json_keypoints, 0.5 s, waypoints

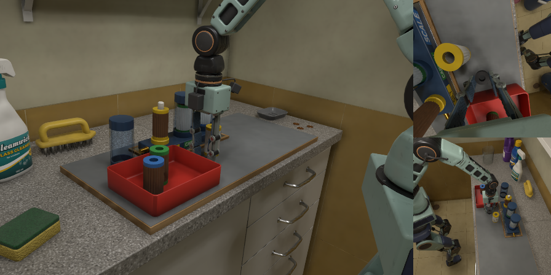R 455 -200 919, -1 -1 -100, -91 41 1, 37. Base. Camera 244 553 1268, 25 -90 -36, -95 -29 7
{"arm": {"points": [455.9, -199.3, 1038.7, 480.8, -211.6, 918.6, 428.9, -188.3, 918.9]}, "base": [0.0, 0.0, 0.000]}

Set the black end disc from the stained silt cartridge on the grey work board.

{"arm": {"points": [456.4, -199.2, 1032.9, 489.2, -215.2, 912.7, 421.6, -184.8, 913.1]}}
